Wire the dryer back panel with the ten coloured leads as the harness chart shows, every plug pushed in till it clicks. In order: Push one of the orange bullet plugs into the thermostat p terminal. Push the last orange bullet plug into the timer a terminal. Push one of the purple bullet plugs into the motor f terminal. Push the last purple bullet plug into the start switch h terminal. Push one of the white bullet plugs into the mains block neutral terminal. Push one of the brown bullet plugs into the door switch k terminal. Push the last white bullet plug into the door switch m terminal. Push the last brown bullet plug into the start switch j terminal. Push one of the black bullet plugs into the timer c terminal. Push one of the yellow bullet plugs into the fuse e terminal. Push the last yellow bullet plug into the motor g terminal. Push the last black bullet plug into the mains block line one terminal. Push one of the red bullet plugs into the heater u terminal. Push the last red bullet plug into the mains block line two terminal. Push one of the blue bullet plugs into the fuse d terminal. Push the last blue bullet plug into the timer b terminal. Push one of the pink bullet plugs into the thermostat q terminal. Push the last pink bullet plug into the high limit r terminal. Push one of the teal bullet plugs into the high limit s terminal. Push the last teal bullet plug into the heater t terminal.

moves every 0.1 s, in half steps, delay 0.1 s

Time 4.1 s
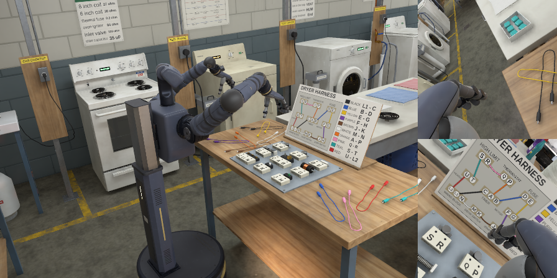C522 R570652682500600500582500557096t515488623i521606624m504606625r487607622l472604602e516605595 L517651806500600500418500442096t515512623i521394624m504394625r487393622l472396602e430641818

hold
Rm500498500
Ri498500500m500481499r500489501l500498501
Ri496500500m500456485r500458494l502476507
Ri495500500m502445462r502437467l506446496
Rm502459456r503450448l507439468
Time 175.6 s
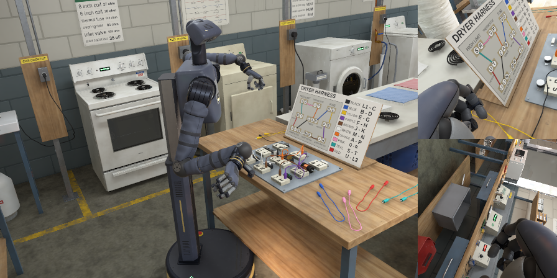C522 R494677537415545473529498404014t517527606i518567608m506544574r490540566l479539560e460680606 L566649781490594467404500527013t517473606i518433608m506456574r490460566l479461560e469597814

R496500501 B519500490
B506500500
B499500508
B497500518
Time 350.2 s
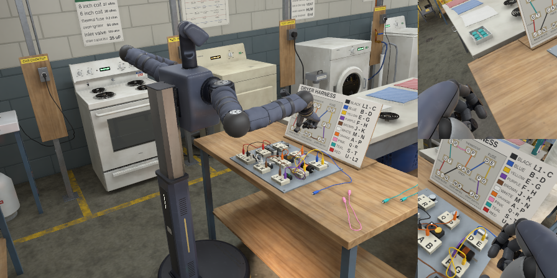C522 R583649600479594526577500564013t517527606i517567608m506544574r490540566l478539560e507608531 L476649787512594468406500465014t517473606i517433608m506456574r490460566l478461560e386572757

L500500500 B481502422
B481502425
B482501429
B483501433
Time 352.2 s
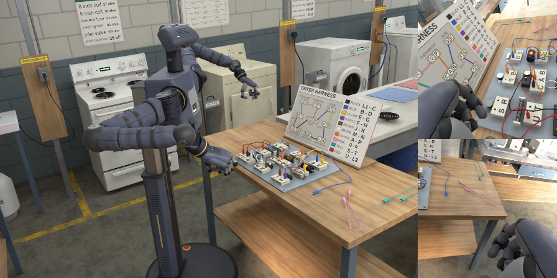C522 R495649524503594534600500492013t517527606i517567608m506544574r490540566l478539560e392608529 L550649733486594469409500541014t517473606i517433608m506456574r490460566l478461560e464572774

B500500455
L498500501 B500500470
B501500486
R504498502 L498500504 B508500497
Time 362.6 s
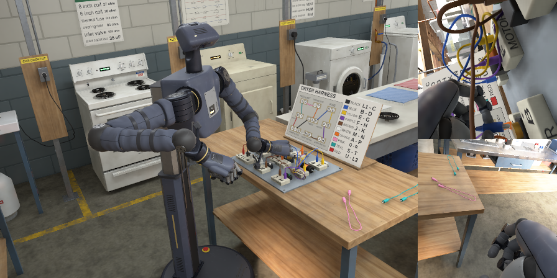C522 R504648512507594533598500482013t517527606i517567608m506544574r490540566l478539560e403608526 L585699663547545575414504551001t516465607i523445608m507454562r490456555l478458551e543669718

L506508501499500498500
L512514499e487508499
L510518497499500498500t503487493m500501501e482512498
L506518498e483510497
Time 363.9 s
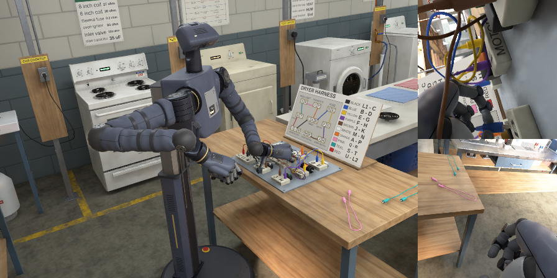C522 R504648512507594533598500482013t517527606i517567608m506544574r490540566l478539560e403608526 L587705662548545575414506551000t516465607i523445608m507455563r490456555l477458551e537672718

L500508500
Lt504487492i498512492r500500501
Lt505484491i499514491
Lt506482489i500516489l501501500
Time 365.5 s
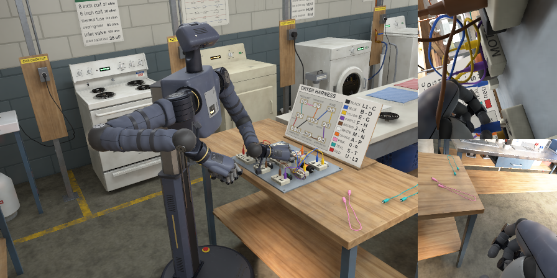C522 R504648512507594533598500482013t517527606i517567608m506544574r490540566l478539560e403608526 L586706662548545575414507551000t514464606i519444609m507455563r490456556l478458551e533674718

L493510500t507475482i506524481
L494514502
L494516502
L493516500
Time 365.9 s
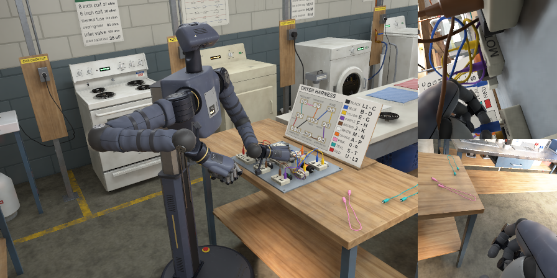C522 R504648512507594533598500482013t517527606i517567608m506544574r490540566l478539560e403608526 L585706662548545575414507551000t513464606i518444609m507455563r490456556l478458551e532675718

L493520500
L494522502
L494522502
hold
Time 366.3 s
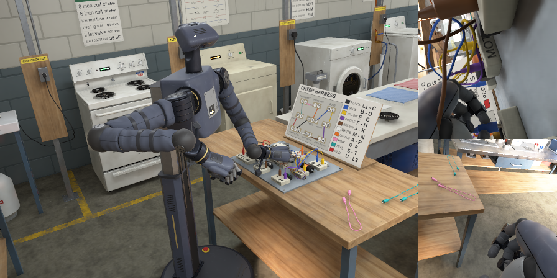C522 R504649512507594533598499482013t517527606i517567608m506544574r490540566l478539560e403608526 L585707662548545575414508551000t511463605i518444609m507455563r490456556l478458551e532675717

hold
L492514503
L492508503
L490506503
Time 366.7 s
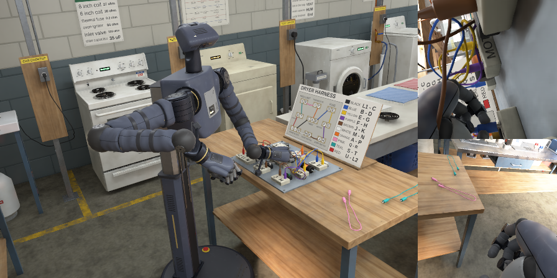C522 R504649512507594533598500482013t517527606i517567608m506544574r490540566l478539560e403608526 L585707662548546575414507551000t511463605i518444609m507455563r490456556l478458551e532675718

L488506504
L488508504
L491510504
L491514504
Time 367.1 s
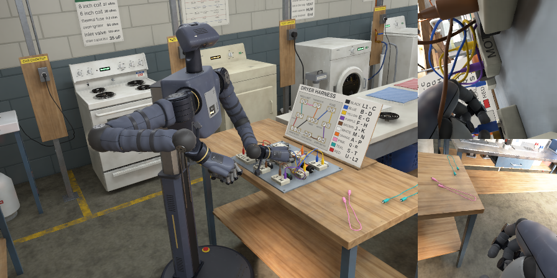C522 R504648511507594533598500482013t517527606i517567608m506544574r490540566l478539560e403608526 L585707662548545575414508551000t512463606i518444609m507455563r490456556l478458551e532675718

L492518503
L492520503
L492518503
L492518503
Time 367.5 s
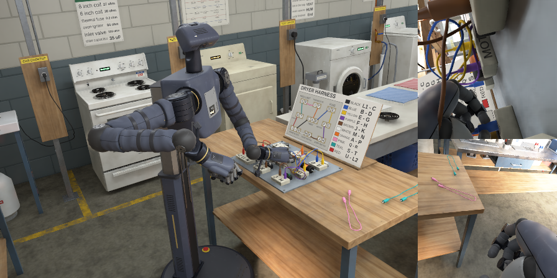C522 R504648512507594533598499482013t517527606i517567608m506544574r490540566l478539560e403608526 L585708662548545575414508551000t512463606i518444609m507455563r490456556l478458551e531675718

L492520503
hold
hold
L497512502t505487493i503514492
L498506501t501500500i500501500
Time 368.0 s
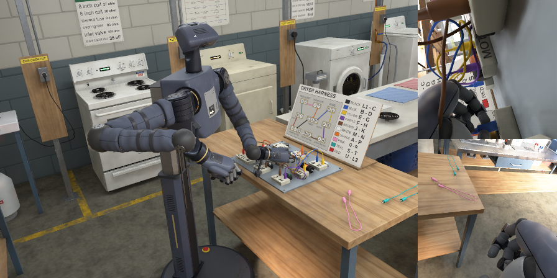C522 R504649512507594533598499482013t517527606i517567608m506544574r490540566l478539560e403608526 L585709662548545575414508551000t512463605i518444609m507455563r490456556l478458551e531675717

L500502503t500502500i500499500
L500500503t500503500i500498500
L500498503t500504500i500497499
L500496503t501507502i499492499m500501503r500501502l500501501
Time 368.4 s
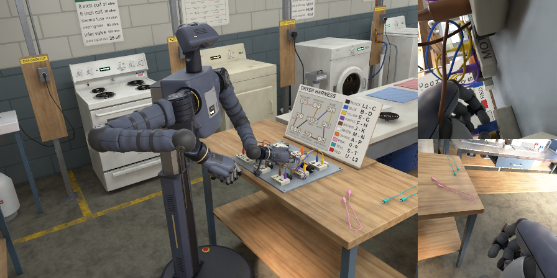C522 R504649512507594533598500482013t517527606i517567608m506544574r490540566l478539560e403608526 L584708662548546575414506551003t512466605i518441609m507455563r490456556l478458551e531675718

L501494502t503508501i499490498m500501506r500502506l501503503
Lt504505500i499493499m500500507r500501504l501502505
L500498500i500498500m500500506r500503504
L500498500t502500500i500501500m500500505r500501505l500500502
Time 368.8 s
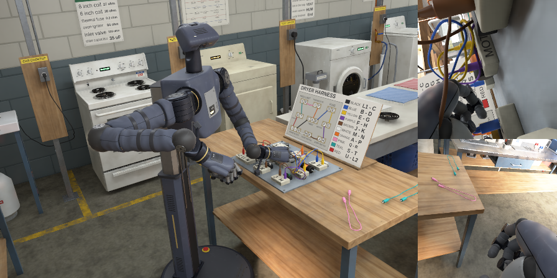C522 R504648512507594533598500482013t517527606i517567608m506544574r490540566l478539560e403608526 L584708663548545575414506551015t515474606i517432608m507456569r490458561l479461555e531675718

Lm500500504r500502504l500499503
Lt501499500r500500504
Lr500500503l500500502
L499498498t501500500l500500501
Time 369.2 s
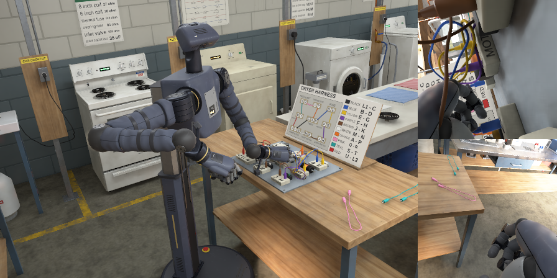C522 R504648512507594533598500482013t517527606i517567608m506544574r490540566l478539560e403608526 L584707663548545575414506551014t516473606i517433608m507456574r490460566l478460558e531675718

L494480492
L488454484498500501500l501500501e480510490
L484426492490502507500e456516497
L485410511481502514500e451512511
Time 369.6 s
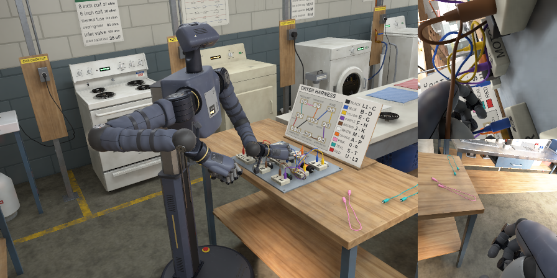C522 R504648512507594533598500482013t517527606i517567608m506544574r490540566l478539560e403608526 L583700660548547574414506551014t517473606i517433608m507456574r490460567l479461559e527677717

L506416535470500519500r500500499e475494533
L530430552463500524500
L557438555463502527500
L573440553462502525500
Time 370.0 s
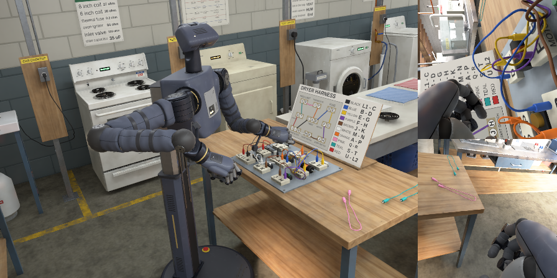C522 R504648512507594533598499482013t517527606i517567608m506544574r490540566l478539560e403608526 L585684668539570560414504551014t517473606i517433608m507456574r490460567l479461559e526673726

L568442567460502526500
L548444584460502526500
L514450588462502522500e474422600
L486456584465500520500e455412602
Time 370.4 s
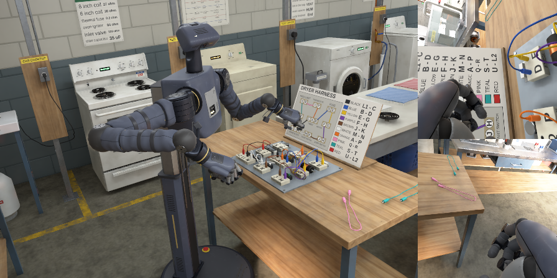C522 R504649511507594533598500482013t517527606i517567608m506544574r490540566l478539560e403608526 L598672683523591535414503551014t517473606i517433608m507456574r490460567l479461559e526659744

L472456574468500521500e437440570
L462454567466500522500e429484529
L454452563465500523500
L448452557463500527500
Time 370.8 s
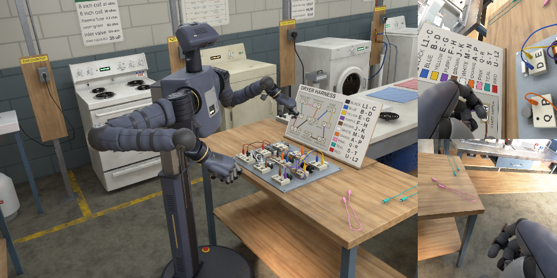C522 R504648512507594533598500482013t517527606i517567608m506544574r490540566l478539560e403608526 L590663698509599510414502551014t517473606i517433608m507456574r490460567l479461559e511653753

L450452553461500528500
L468456555463500527500
L486460552468500523500
L497468544474500519500
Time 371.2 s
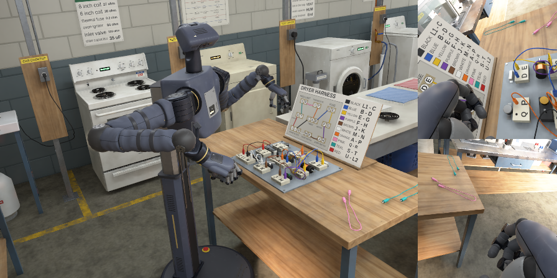C522 R504648512507594533598499482013t517527606i517567608m506544574r490540566l478539560e403608526 L580653709490598482414501551014t517473606i517433608m507456574r490460567l479461559e507655752

L501478532481500514500
L500488517489500508500
hold
hold
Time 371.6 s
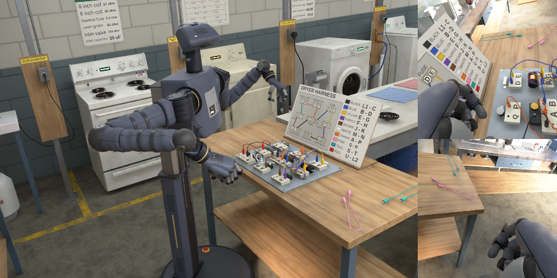C522 R504648512507594533598500482013t517527606i517567608m506544574r490540566l478539560e403608526 L580648714483594470414501551014t517473606i517433608m507456574r490460567l479461559e509654752

hold
hold
hold
L502502499
hold
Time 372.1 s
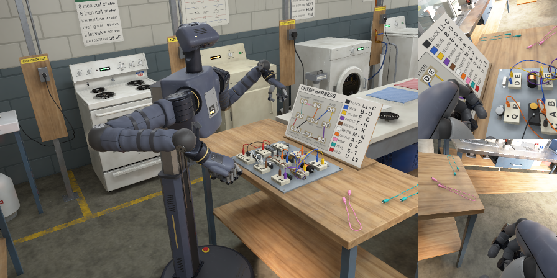C522 R504648512507594533598500482013t517527606i517567608m506544574r490540566l478539560e403608526 L580648714482594470414500551014t517473606i517433608m507456574r490460567l479461559e509654752

hold
hold
B500500503
B500500511
B500500522
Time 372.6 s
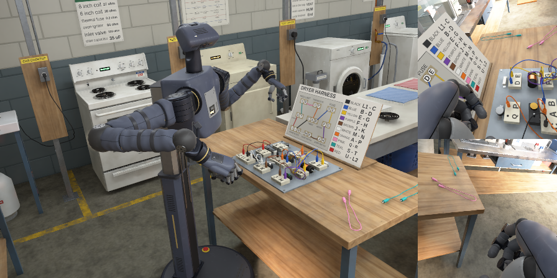C522 R505648512506594533599500483013t517527606i517567608m506544574r490540566l478539560e404608525 L579648715483594470413500550014t517473606i517433608m507456574r490460567l479461559e508654753

R501500502 L500500503 B500500532
B500500542
R503500500 L500502503 B500500551
B500500559
